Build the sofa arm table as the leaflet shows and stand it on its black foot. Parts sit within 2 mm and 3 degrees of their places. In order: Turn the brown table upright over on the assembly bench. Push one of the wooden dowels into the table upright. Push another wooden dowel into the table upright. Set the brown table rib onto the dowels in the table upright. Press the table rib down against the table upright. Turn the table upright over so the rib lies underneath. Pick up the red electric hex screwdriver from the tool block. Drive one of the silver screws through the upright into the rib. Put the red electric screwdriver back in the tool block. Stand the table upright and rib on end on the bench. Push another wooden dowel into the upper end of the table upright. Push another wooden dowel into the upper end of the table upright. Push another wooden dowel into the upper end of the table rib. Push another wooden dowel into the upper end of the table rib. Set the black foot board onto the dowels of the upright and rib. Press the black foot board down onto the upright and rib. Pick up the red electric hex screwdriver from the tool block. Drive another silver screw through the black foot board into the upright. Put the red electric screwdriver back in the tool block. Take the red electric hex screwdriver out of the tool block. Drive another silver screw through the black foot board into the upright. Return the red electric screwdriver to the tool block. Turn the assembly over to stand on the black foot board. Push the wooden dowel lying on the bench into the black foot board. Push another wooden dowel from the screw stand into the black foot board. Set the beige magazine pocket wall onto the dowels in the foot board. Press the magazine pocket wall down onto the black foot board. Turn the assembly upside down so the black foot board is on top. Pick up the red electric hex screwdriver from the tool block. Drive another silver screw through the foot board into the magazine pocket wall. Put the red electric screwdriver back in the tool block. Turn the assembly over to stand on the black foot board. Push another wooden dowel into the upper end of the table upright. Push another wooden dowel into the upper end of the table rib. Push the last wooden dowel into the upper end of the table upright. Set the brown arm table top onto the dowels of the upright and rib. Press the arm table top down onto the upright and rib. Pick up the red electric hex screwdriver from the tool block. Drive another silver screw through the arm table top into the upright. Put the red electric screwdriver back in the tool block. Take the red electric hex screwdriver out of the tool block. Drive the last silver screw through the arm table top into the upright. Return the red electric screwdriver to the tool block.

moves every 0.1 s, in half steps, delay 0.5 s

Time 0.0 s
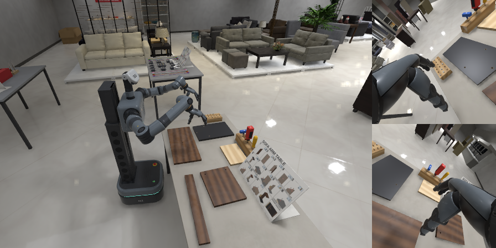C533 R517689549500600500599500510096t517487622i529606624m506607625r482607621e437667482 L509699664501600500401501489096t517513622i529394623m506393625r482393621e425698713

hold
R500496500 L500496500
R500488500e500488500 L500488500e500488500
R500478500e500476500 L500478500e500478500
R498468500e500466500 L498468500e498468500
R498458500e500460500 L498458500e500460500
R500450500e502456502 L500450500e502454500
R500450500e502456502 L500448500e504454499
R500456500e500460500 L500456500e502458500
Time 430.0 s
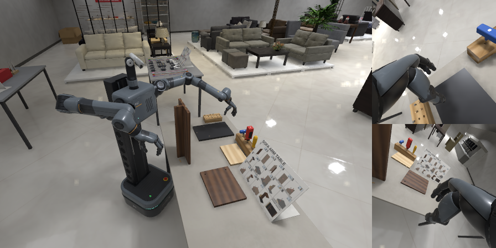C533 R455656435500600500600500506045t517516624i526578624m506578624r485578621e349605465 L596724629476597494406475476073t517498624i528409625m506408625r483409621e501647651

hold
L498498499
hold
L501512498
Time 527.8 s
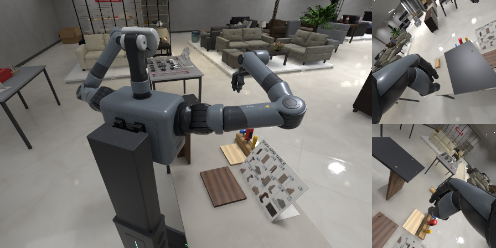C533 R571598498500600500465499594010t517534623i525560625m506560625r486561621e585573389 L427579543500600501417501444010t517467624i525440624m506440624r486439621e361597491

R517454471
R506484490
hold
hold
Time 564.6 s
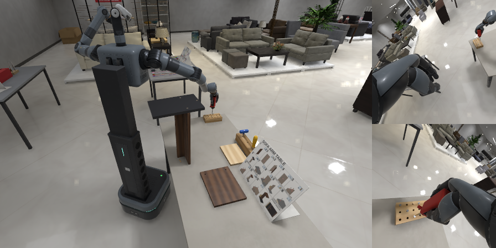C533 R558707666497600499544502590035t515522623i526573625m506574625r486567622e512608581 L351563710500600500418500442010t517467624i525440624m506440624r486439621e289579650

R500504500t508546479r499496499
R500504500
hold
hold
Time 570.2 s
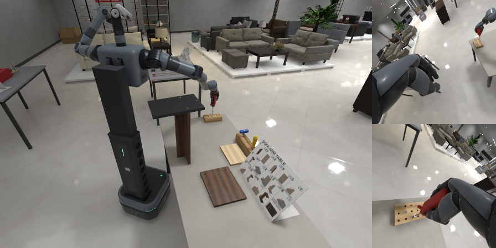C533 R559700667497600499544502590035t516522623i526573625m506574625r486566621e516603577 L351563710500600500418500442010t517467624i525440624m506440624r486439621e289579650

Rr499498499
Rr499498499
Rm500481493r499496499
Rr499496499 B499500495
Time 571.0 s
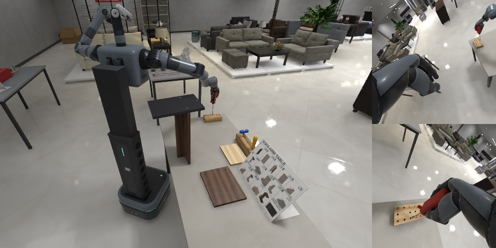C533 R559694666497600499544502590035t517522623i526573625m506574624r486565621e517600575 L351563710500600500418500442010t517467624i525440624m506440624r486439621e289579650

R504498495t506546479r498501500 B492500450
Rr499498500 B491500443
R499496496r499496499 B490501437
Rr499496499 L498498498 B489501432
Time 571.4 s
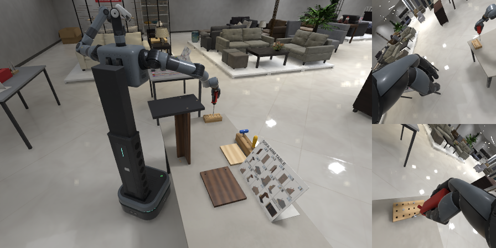C533 R562694660497600499547502588035t517522623i526573625m506574625r486565621e517600569 L356564711500600500416500445010t517467624i525440624m506440624r486439621e292579653

Rr499499500 B488501427
Rr499499500 B488501424
Rr499499500 B488501420
Rr499499500 B488501419
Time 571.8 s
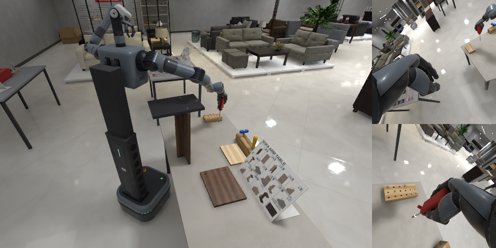C533 R573694630497600500559502581035t517522623i526573625m506574625r486566621e515600548 L377563711500600500409500458010t517467624i525440624m506440624r486439621e304579664

R498496498r499499500 B487501419
Rr498499500 B487501421
Rr498500500 B487501421
Rr498500500 L496500499 B488501425
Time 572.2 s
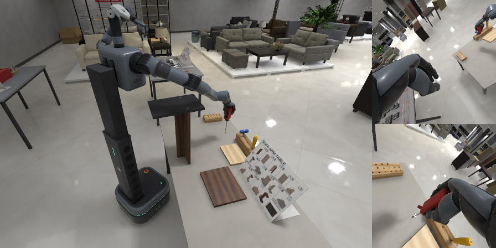C533 R580694577497600501577502564035t517522623i526573625m506574625r486566621e502600508 L411563704500600500402500482010t517467624i525440624m506440624r486439621e332579678

Rr498499500 B489501429
Rr499498499 B490501434
R500496504r499498499 B491501439
R500496504r499498500 L498500504 B491501446
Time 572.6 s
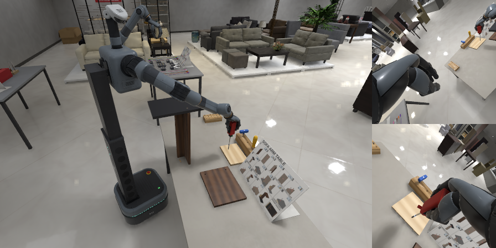C533 R575694525497600502590502543035t517522623i526573625m506574625r486566621e482599476 L441563690500600500400500506010t517467624i525440624m506440624r486439621e359579683

Rr499496499 B492501454
Rr499496499 B494501463
R500496503r498499500 L495500504 B496501471
Rr499499500 B497500479
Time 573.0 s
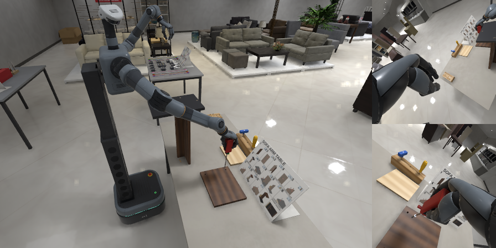C533 R562694486497600502597502525035t516522623i526573625m506574625r486566621e465599459 L462563673500600500403500525010t517467624i525440624m506440624r486439621e377579683

R502498506r499499500 B498500488
R502496506r498499500 L500500506
Rr498499500
Rr498499500
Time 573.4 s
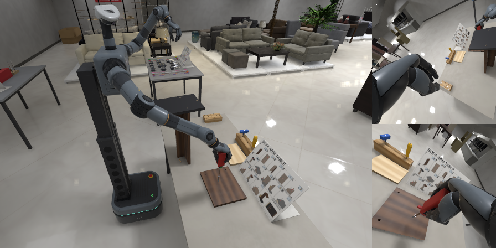C533 R547694459498600503599502510035t517522623i526573625m506574625r486565621e447599447 L476563658500600500408500539010t517467624i525440624m506440624r486439621e393579681

Rr498499500
Rr498499500
Rr498499500
Rr498500500
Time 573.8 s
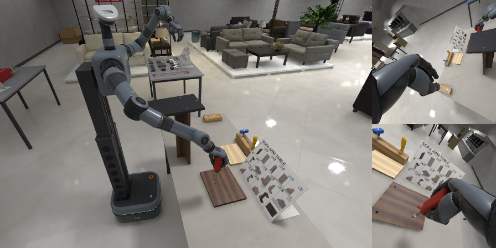C533 R543694452498600503600502506035t516522623i526573625m506574625r486566621e442600443 L479563654500600500410500543010t517467624i525440624m506440624r486439621e397579680

Rr498500500
Rr498499500
Rr498498500
Rr498498500 E506502
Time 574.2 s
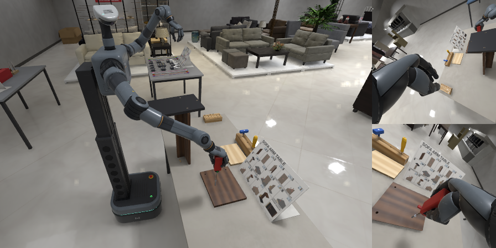C533 R543694452498600503600502506035t516522623i526573625m506574625r486566621e442600444 L479563654500600500410500543010t517467624i525440624m506440624r486439621e397579680

Rr498500500 E526509
Rr498501500 E558521
Rr498501500 E591533
Rr498498499 E614542
Rr499496499 E622545
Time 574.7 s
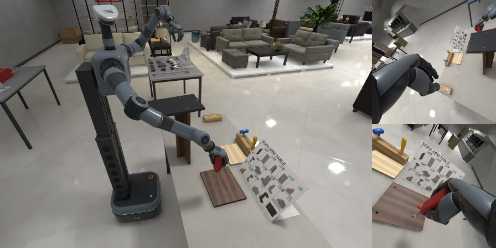C533 R543694452498600503600502506035t516522623i526573625m506574625r486566621e442600444 L479563654500600500410500543010t517467624i525440624m506440624r486439621e397579680

Rt508546480r499496499 E612541
Rr499496499 E585531
Rt508546479r498498500
Rr498500500
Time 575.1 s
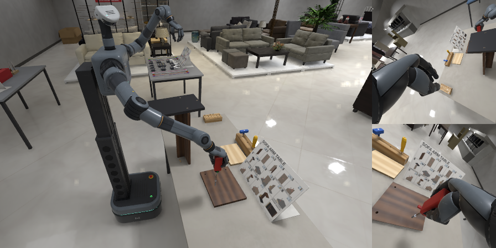C533 R543694452498600503600502506035t516522623i526573625m506574625r486566621e442600444 L479563654500600500410500543010t517467624i525440624m506440624r486439621e397579680

Rr498500500
Rr498501500
Rr498499500
Rr499498500
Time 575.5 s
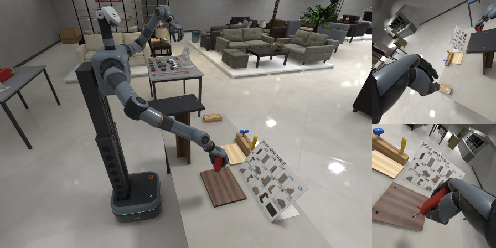C533 R543694452498600503600502506035t517522623i526573625m506574624r486565621e442600444 L479563654500600500410500543010t517467624i525440624m506440624r486439621e397579680

Rt506546479r499497499
Rr498500500 L500502494500504498500t500504500i500496500m500495500r500496500
Rr498501500 L506506474504518496500t500510500i501490500m500490500r499490500
Rr498499500 L513510457506530494500t500515500i501485500m500485500r499488500
Rr499497499 L517510451508534493500t500518500i502483500m500483500r499487501
Rr499496499 L515510449508536493500t500518500i502482500m500482500r499485501
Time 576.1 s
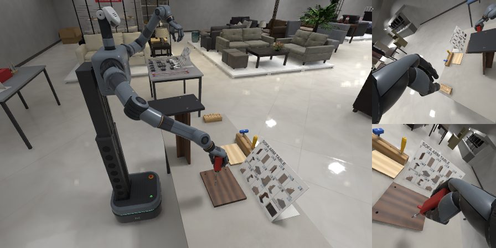C533 R543694452498600503600502506035t517522623i526573625m506574624r486565621e442600444 L479563654500600500410500543010t517467624i525440624m506440624r486439621e397579680

Rr499497500 L513510449508536493500t500518500i502483500m500483500r498483501
Rr499498500 L513512451506534492500r499485500
Rr498499500 L511512449506534492500r499491499
Rr498502500 L509510448506534492500
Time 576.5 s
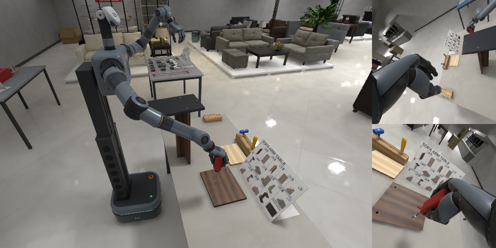C533 R543693452498600502600502506035t517522623i526573625m506574625r486566621e442600444 L481565648503600503418501557033t516478624i526428624m506428624r485429621e400580679

Rr498501500 L509510448508536493500
Rr498498500 L507510448509536491500
Rr499495499 L507508446507534490500
Rr499497499 L505508446506534492500
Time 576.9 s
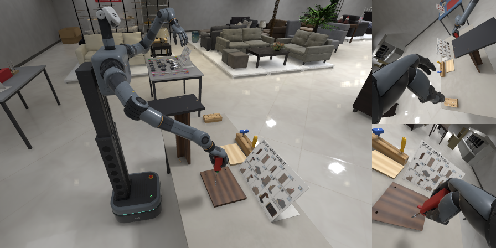C533 R543694452498600503600502506035t517522623i526573625m506574625r486565621e442600444 L485567637510599508436501577071t516497624i528410624m506410624r484411622e407582677

Rr498501500 L503508446507534490500
Rr498501500 L501508446507534490500
Rr498498500 L499508448507534490500
R498484500t508546479r499496499 L499508446507534490500
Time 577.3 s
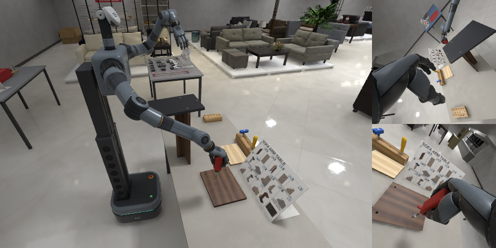C533 R543694452498600502600502506035t516522623i526573625m506574625r486566621e442600444 L488570625519598510459498591073t516498624i528409624m506409624r483409621e414583674

R500442500r499496499 L499508446509534491500
R500402500r498499500 L495508446509534491500
R500386502r498500500 L491508445507534490500
R498386502r498500500 L489508445507534490500
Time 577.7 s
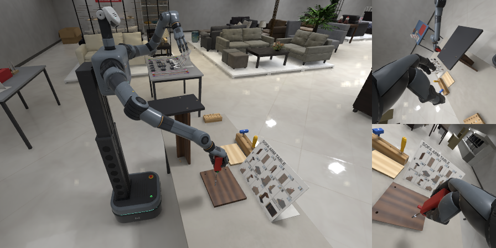C533 R543694452498600502600502506035t516522623i526573625m506574625r486566621e442600444 L489572612529595510487494599073t516498624i528409624m506409624r483409621e423585669

R498384502r498500500 L489508447507534490500
R500386502t506546479r498499500 L489510447507534490500
R500388502r498498500 L489512447507534490500
R500388502r498499500 L487510447509534491500
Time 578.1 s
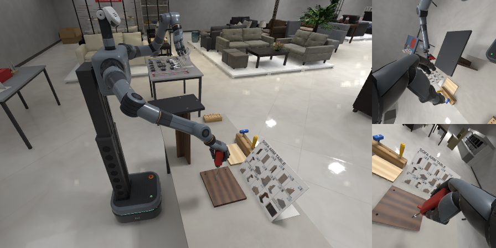C533 R543680452498600502600502506035t517522623i526573625m506574624r486565621e440593440 L490573601537593507509488599073t516498624i528409624m506409624r483409621e429585665

R500386502r498500500 L485510447508534493500
R498388502502500500500r498501500 L483512449506534492500
R498386502r498500500e488454499 L481514449507534490500e517490481
R498388502r498498500 L479512451507534490500e513474489
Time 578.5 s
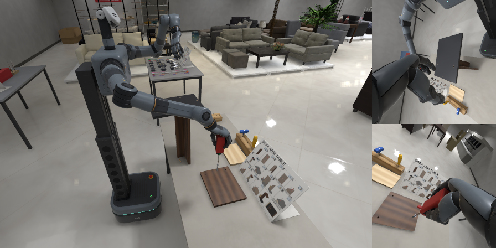C533 R543653452498600502600502506035t517522623i526573625m506574625r486566621e435577435 L488576587546589501536480591073t516498624i528409624m506409624r483409621e436586658

R498386502r499496499 L477514455506536492500e515480483
R498388502r498498500 L477516455506536492500
R500390502r498500500 L477518455508534493500
R498392504500498500500r498501500 L477518456508534493500
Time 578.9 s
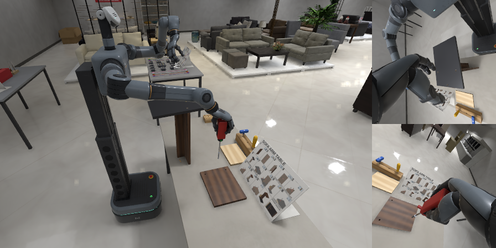C533 R543630452498600503600502506035t516522623i526573625m506574625r486566621e431567434 L485579575551586494557472577073t516498624i528409624m506409624r483409621e442585652

R493392514500494500500r498501500 L475518456508534493500
R484400529500488500500r498498500 L470520458508534493500e513482481
R471422556500478500500r499496499 L470522462508534493500e509472491
R457444578500470500500r498497499 L470522466506534494500
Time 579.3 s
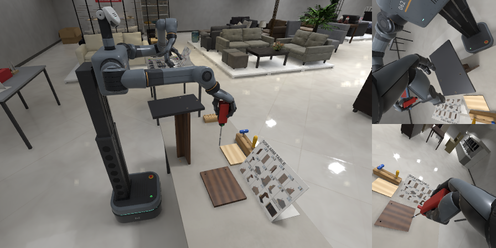C533 R542608452498600502600502506035t517522623i526573625m506574625r486565621e430562434 L481582565553583486571464560073t516498624i528409624m506409624r483409621e444582649

R452468591500466500500t508546479r498500500 L468524468508536494500
R452488595500464500500r498500500 L468526468508536494500
R452498597500462500500r498498500 L470526468508536494500
R452498595500462500500t507546479r498498500 L470528472510534497500e509480481
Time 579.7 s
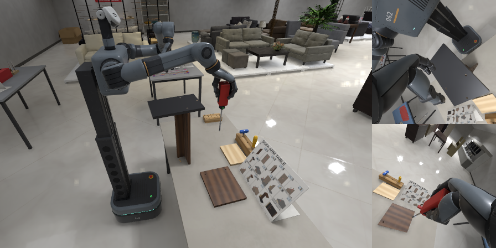C533 R541587457498600502599502513035t516522623i526573625m506574625r486566621e431559435 L475586555553582478582456537073t516498624i528409624m506409624r483409621e448580643

R450498597500462500500r498499500 L469530476510534497500e507472486
R450498597502464500500r498501500 L469530480510534497500
R448498601502462500500r498502500 L465532484510534497500
R450498599500462500500r498500500 L467534486510534497500e507486480
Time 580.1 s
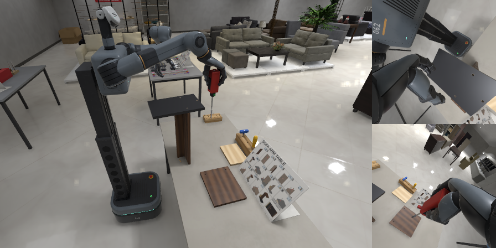C533 R530581476498600501592502538035t517522623i526573625m506574625r486566621e428556435 L469592547550581469587451511073t516498624i528409624m506409624r483409621e451579638

R452498595500464500500r498497499e529512512 L471536488512534499500e507474482
R452498595502464502500r499496499e533508514 L471534490512534499500e507486478
R452496595502462500500r498497500 L470534492512534499500e507498476
R452498595500462500500r498498500 L470538498514534501500e505482478
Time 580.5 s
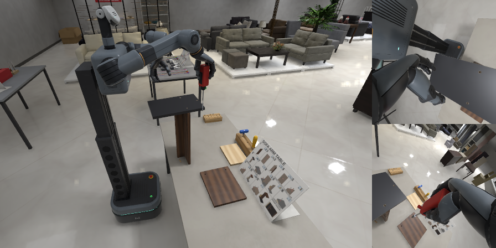C533 R519582497498600501578502563035t517522623i526573625m506574625r486566621e428554435 L462599541543583464584449484073t516498624i528409624m506409624r483409621e453576633

R450498597500464500500r498500500 L472538504514534501500e503472486
R448498599500464500500r498503501 L473538508514534501500e503482484
R450498597500464500500r498501500 L475538513514532503500e501476484
R452498595502462500500r498499500 L477538515516532503500e503482486
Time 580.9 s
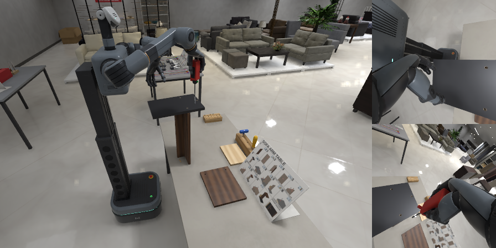C533 R507582521497600500554502584035t517522623i526573625m506574624r486565621e436558438 L454608538533586461574451454073t516498624i528409624m506409624r483409621e455573627

R452498595502462500500r498499500 L479538519516532503500e503494484
R455504585502468500500r498498500 L479540521516532503500e501482484
R468524558500478500500r498500500 L479542523518532503500e501478482
R484532529500488500500r498501500 L481540521516528503500e503494484
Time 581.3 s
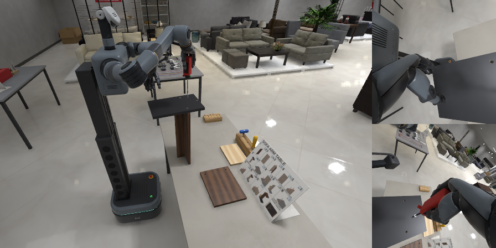C533 R496582542498600498528502596035t517522623i526573625m506574625r486566621e449561446 L448617540523591464560458432073t516498624i528409624m506409624r483409621e456568624

R493522510r498502500 L483546515514522503500e503508484
Rr498499500 L489544509510516503500
Rr498497499 L496524504
Rr498496499
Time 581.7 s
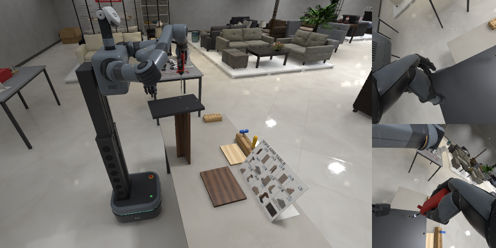C533 R487583558498600498506502600035t517522623i526573625m506574625r486565621e459563455 L444625544514594470544467416073t516498624i528409624m506409624r483409621e456565622

R498498502r498499500 L498500502
Rt506546479r498499500
Rr498499500
Rr498500500
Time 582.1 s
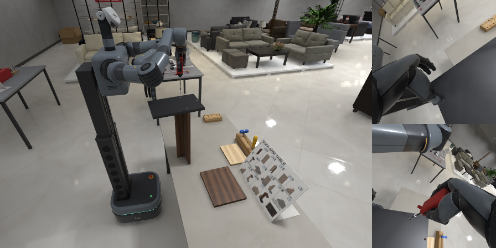C533 R486587561498600498503502600035t517522623i526573625m506574625r486566621e461566457 L441634547507597477531476408073t516498624i528409624m506409624r483409621e457566618

Rr498499500
R498498498r498499500
Rr498498500
Rr498498500
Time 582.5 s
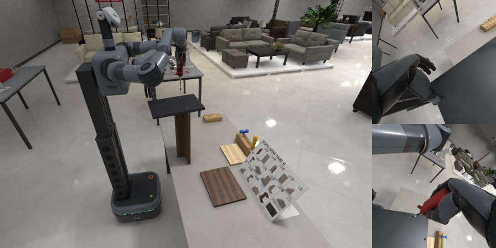C533 R486587561498600498503502600035t517522623i526573625m506574625r486565621e461566457 L441634547508597477531476408073t516498624i528409624m506409624r483409621e457566618

Rt507546479r498499500
Rr498501500
R498502498r498501500
R498508494r498500500
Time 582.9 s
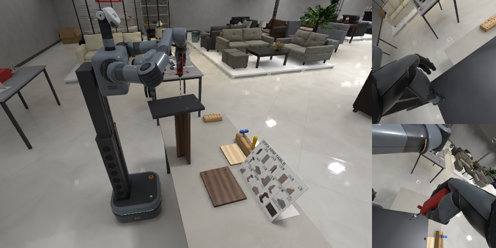C533 R486587560498600498503502600035t516522623i526573625m506574625r486566621e461566457 L441634547507597477531476408073t516498624i528409624m506409624r483409621e457566618

R498512494r498497499
R496512494r498497499
R496506496t508546479r498497500
Rr498497500
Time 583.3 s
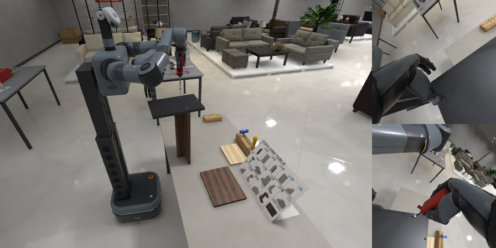C533 R486587561498600498503502600035t516522623i526573625m506574625r486566621e461566457 L441634547508597477531476408073t516498624i528409624m506409624r483409621e457566618

Rr498498500
Rr497503501
R500498500r497504501
R500502500r497503500 L498508498
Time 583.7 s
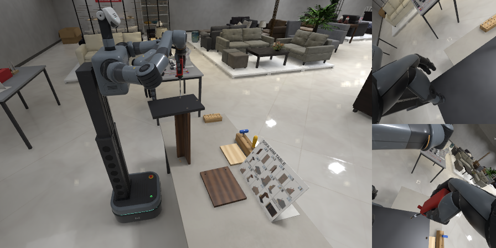C533 R486590559498600498503502600035t516522623i526573625m506574625r486566621e460567455 L441634547508597477531476408073t516498624i528409624m506409624r483409621e457566618

R502508500r498500500 L500518496
R502510500r498497499 L500524494
R500508500r498496499 L500524494
R500506500r498498500 L500522494500498498500
R500506500r498499500 L500520494
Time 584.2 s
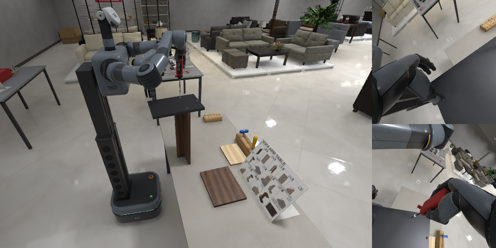C533 R486590559498600498503502600035t517522623i526573625m506574625r486567622e459567455 L441634547508597477531476408073t516498624i528409624m506409624r483409621e457567618

R498508500t506546479r498500500 L500514494
R496512500r498502500 L500504494
R498514500r498501500 L500500494
R500514500r498497500 L500500494
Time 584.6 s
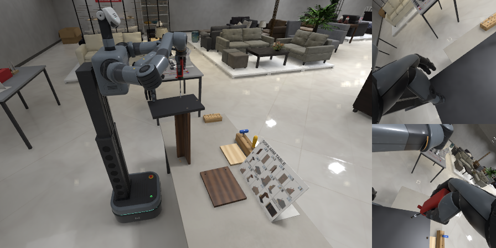C533 R486593559497600498503502600035t517522623i526573625m506574624r486565621e459568455 L441640546508597477531476408073t516498624i528409624m506409624r483409621e457569616

R500508500r498496499 L502500494
Rr498497499 L502500494
Rr498501500
R498498500r498499500
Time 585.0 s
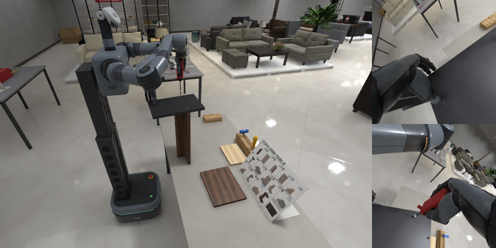C533 R486595559498600498503502600035t517522623i526573625m506574625r486566621e459569455 L441642545508597477532476408073t516498624i528409624m506409624r483409621e457570615

Rt508546479r498497500
Rr498496499
Rr498499500
R500502500r497502501
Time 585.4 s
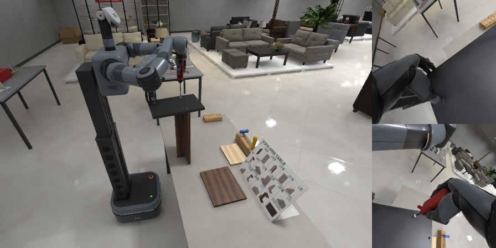C533 R486597559498600498503502600035t516522623i526573625m506574625r486565621e459570454 L442642543508597477532476408073t516498624i528409624m506409624r483409621e457571613

R500506500r498502501
R498508500r498501500
R498512500r497502500
R500512500500500500500r498500500 L500500500
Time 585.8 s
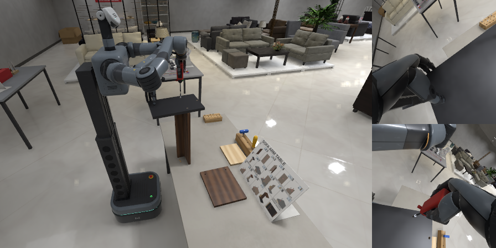C533 R486597559498600498503502600035t517522623i526573625m506574624r486565621e459570454 L442642543508597477532476408073t516498624i528409624m506409624r483409621e457571613

Rr498496499
R502512500i498470489r498495499
R502512500r498496499
R502512500r498498500
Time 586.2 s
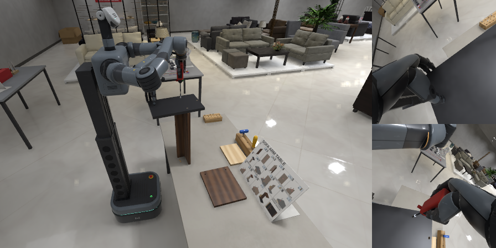C533 R486597559498600499503501600035t517522623i526573625m506574624r486566621e459570454 L442642543509597477532476408073t516498624i528409624m506409624r483409621e457570613

R500512500r498498500
R500512500r498498500
Rt510546479r498499500 L502500500
R502512500t511546479r498499500
